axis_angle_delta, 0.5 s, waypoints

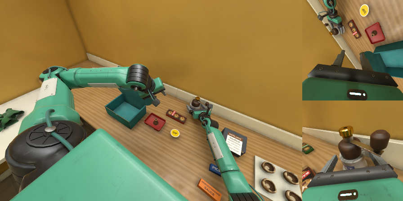R 782 131 59, 72 65 -26, 67 -74 0, 102. L 493 277 297, 59 -8 -81, -58 65 -49, 50. Base. Head 37 44. Camera 122 52 688, 57 42 -70, 60 -80 0

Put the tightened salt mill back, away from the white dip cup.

right position: -11.6 -8.8 5.6; rotation: -0.14 0.26 -0.95 0.5
left position: -0.1 0.0 0.1
base: 0.0 0.0 0.0
